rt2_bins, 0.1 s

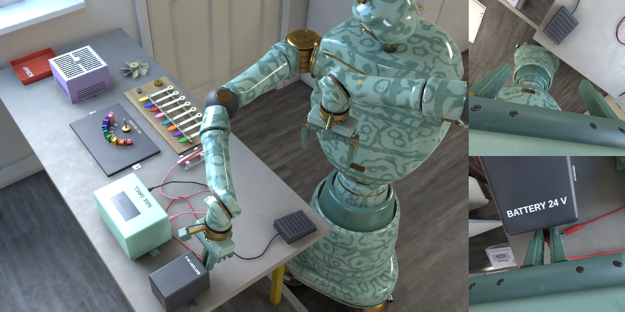R 666 -197 47, 22 -11 -97, -39 -92 2, 11. L 344 -36 267, 0 0 -100, 0 -100 0, 110. Base. Camera 1240 245 1188, -59 -37 -72, -52 85 0

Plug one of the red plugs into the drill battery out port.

0 128 128 128 128 128 128 254 128 128 128 128 128 128 0 128 128 128
